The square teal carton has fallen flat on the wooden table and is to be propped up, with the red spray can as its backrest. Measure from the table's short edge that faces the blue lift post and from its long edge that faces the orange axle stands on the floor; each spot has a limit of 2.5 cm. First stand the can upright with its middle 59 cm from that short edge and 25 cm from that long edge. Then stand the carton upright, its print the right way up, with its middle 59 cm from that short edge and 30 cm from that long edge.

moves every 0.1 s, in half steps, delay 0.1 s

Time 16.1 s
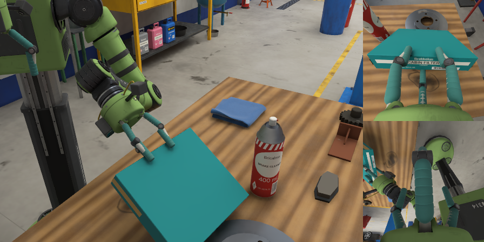C531 R414560393500600500402500479102e345518394 L486601388562556446465458416057e469613474

L530450494523498527500e611394443
L527460503519496522500e649352485
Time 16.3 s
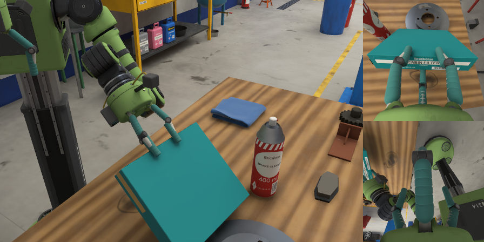C531 R413560393500600500402500479102e345518394 L489596387557566451469462413057e472609464

L529470514519494522500e633354505
L535472523523492527500e598370511
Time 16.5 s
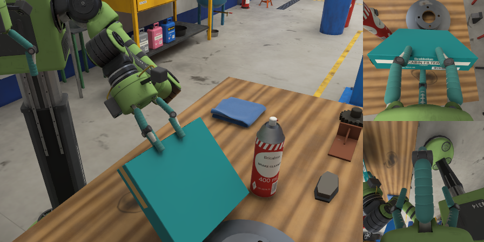C531 R414560393500600500402500479102e345518394 L491593387553572455472465411057e484598461

L540470526524490532500e568388509
L547468531526490536500e553400513
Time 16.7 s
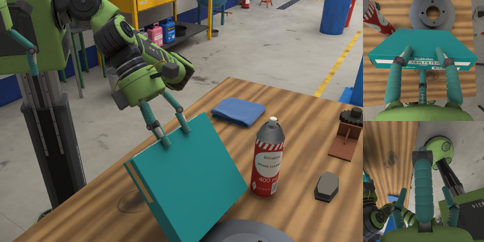C531 R414560394500600500402500479102e345518394 L494591389548579462477470408057e493586462

L555470536528490537500e543412518
L570474543528492537500e536422528
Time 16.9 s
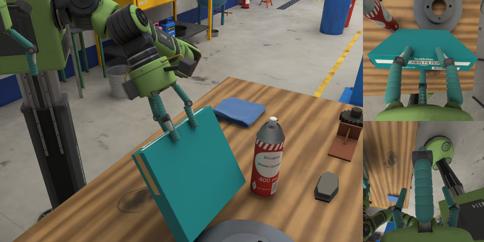C531 R413560393500600500402500479102e345518394 L498588391540587470482475405057e498577463

L583478549526492536500e531424532
L596484553526494536500e528424537
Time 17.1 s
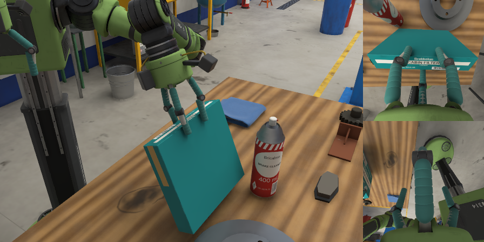C531 R414560393500600500402500479102e345518394 L504586395530593479487482402057e501570464

L609490557525494535500e523426534
L615496554521494533500e515438524
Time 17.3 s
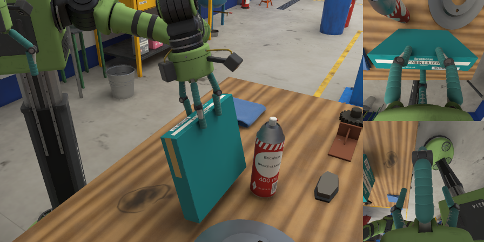C531 R414560393500600500402500479102e345518394 L512585399520597487490489401057e504564467

L616502552517494528500e509450508
L599508543512496522500e504468493
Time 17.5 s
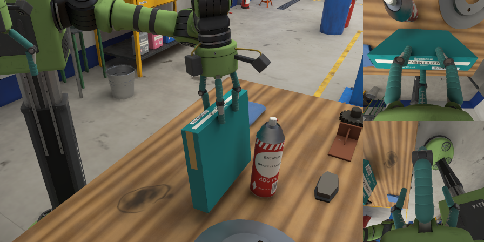C531 R414560393500600500402500479102e345518394 L522585404510599494493495400057e505558470

L576510533509498515500
L546508518
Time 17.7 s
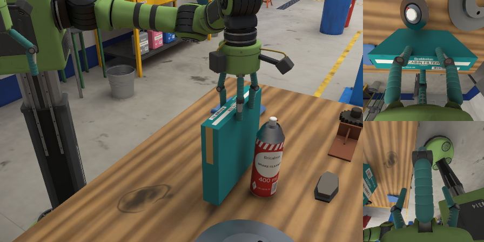C531 R414560393500600500402500479102e345518394 L531585407503600498494498400057e506555470

L521502509503500502500
L506500502
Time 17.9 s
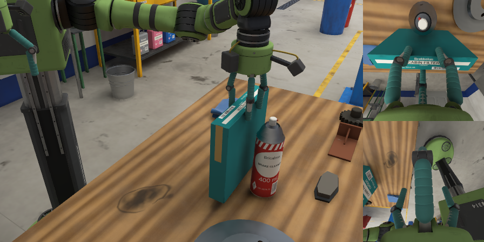C531 R414560393500600500402500479102e345518394 L534586409500600499495499400057e505554468

hold
hold
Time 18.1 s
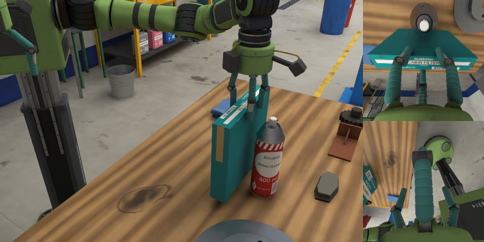C531 R414560393500600500402500479102e345518394 L535586409500600499494499400057e505554468

hold
L510508495502500501500
L519516489
